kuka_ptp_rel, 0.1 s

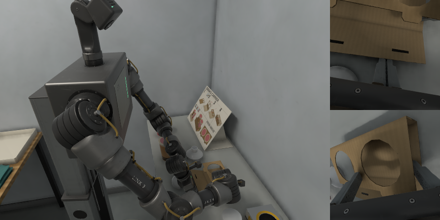R joints 33 9 -39 66 -61 -35 -89, 528 -9 43, 13 53 -84, 15 -85 -51, 99. L joints 28 8 -78 90 -19 -84 -79, 418 -5 19, 46 4 -89, 8 -100 0, 1. Torso joints 878. Base. Camera 290 -719 863, -1 88 -47, 100 -1 -4

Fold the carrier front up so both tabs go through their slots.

R: GRIP(100.4)
L: PTP_REL {A1 2.63, A2 0.46, A3 -4.10, A4 1.07, A5 1.69, A6 -0.73, A7 2.32}
L: GRIP(0.0)
